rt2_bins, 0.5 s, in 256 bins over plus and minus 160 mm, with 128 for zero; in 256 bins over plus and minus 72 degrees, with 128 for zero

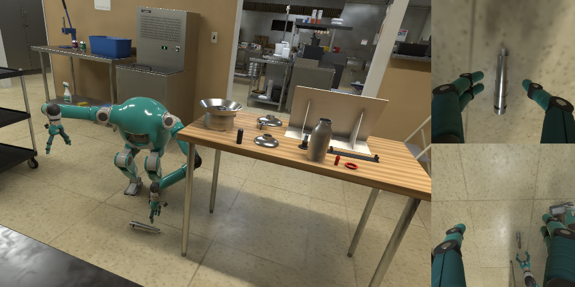R 495 -380 578, 0 -1 -100, -97 26 0, 126, tips 0 -75 146, 12 74 147, -12 74 147. L 489 209 131, 0 -1 -100, 99 -12 0, 66, tips 0 42 146, 12 -41 147, -12 -41 146. Base. Camera 1926 582 1336, -92 -1 -40, -6 99 10

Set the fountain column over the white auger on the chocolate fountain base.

0 128 128 128 128 128 128 0 128 128 128 128 128 128 128 128 128 128 136 84 128 128 128 122 128 128 128 128 128 128 128 128 128 128 128 128
